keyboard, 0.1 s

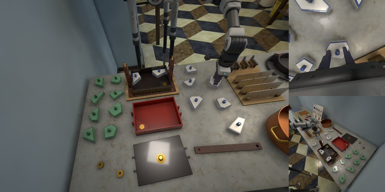R 349 585 481, 0 100 -1, 26 1 97, 38. Base. Camera 623, -8 83 56, 100 9 0

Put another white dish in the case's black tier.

> x38
